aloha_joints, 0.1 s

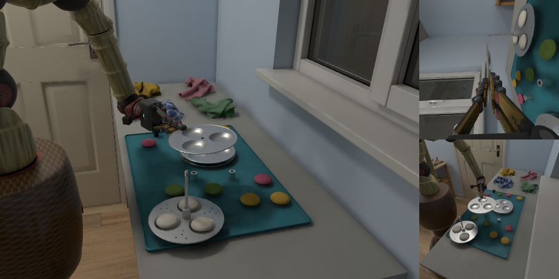R joints -28 8 74 77 -78 94 70, 500 -59 174, 25 -97 -1, 0 1 -100, 4. Torso joints 187. Base. Camera 94 -964 617, 44 79 -43, 88 -48 3
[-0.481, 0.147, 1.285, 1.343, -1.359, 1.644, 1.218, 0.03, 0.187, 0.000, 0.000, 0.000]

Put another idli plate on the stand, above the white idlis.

[-0.407, 0.172, 1.255, 1.309, -1.288, 1.686, 1.187, 0.00, 0.187, 0.000, 0.000, 0.000]
